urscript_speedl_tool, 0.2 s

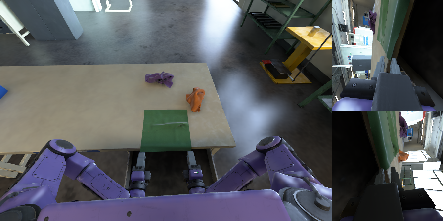R 118 632 179, -2 32 95, -1 -95 32, 20. L -117 632 174, -3 31 95, 1 95 -31, 20. Base. Head -3 54. Camera 1476, 0 81 58, 100 0 0

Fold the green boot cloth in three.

speedl(in_tool([-0.001, -0.043, 0.031, 0.00, 0.04, -0.01]), a=5) # right
rq_move(114) # right
speedl(in_tool([0.001, 0.042, 0.031, 0.00, 0.00, 0.00]), a=5) # left
rq_move(114) # left
set_base([0.000, 0.000, 0.00])
set_head([0.00, 0.00])
